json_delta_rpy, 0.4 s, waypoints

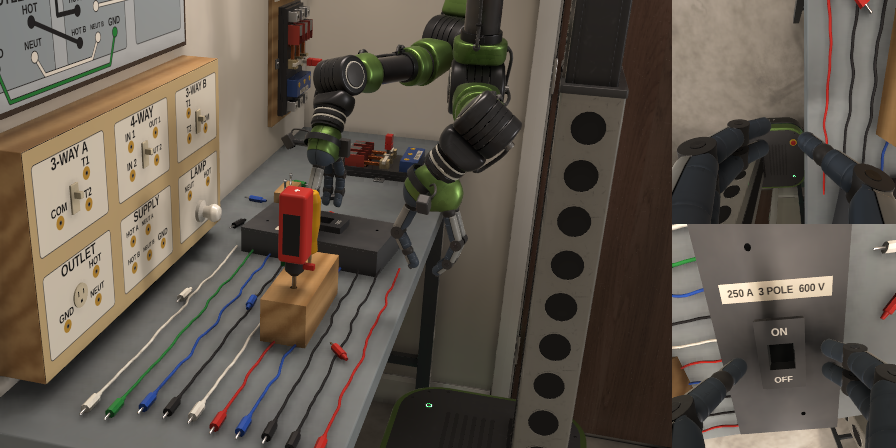R 332 302 937, -1 -2 -100, -9 -100 2, 68, tips 0 -43 146, 12 42 147, -12 43 147. L 110 512 951, 0 5 -100, 99 -13 -1, 25, tips 0 21 146, 12 -20 147, -12 -21 147. Base. Camera -35 1703 1492, 22 -90 -38, -97 -25 4

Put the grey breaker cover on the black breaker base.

{"right": {"position": {"x": -0.2, "y": 2.3, "z": -1.7}, "rotation": {"roll": 0.1, "pitch": -0.1, "yaw": -1.1}, "thumb": {"thumb_x": 0.0, "thumb_y": -0.3, "thumb_z": 0.0}, "index": {"index_x": 0.0, "index_y": 0.3, "index_z": 0.0}, "middle": {"middle_x": 0.0, "middle_y": 0.3, "middle_z": 0.0}}, "left": {"position": {"x": -0.1, "y": -0.5, "z": 0.2}, "thumb": {"thumb_x": 0.0, "thumb_y": 0.8, "thumb_z": 0.0}, "index": {"index_x": 0.0, "index_y": -0.1, "index_z": 0.0}, "middle": {"middle_x": 0.0, "middle_y": -0.1, "middle_z": -0.1}}, "base": {"forward": -0.1, "left": -0.1, "turn_left": 0.0}}
